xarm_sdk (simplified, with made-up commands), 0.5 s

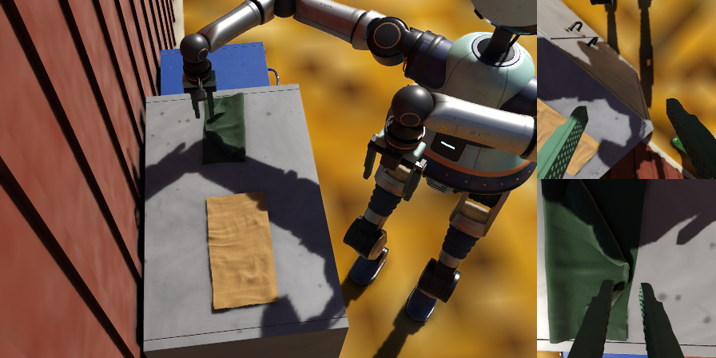R 344 -591 67, -1 0 -100, 63 -77 -1, 26. L 409 -41 273, 0 0 -100, 0 100 0, 80. Camera 1048 127 1178, -46 -33 -82, -58 81 0
right.set_servo_cartesian([344.2, -590.5, 67.2, -179.6, 0.1, 39.4])
right.set_gripper_position(275)
left.set_servo_cartesian([408.6, -40.8, 273.4, 180.0, -0.1, -179.9])
left.set_gripper_position(850)

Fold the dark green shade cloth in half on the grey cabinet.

right.set_servo_cartesian([304.7, -589.9, 63.1, -179.6, 0.1, 15.4])
right.set_gripper_position(243)
left.set_servo_cartesian([408.5, -40.6, 273.4, 180.0, -0.1, -179.9])
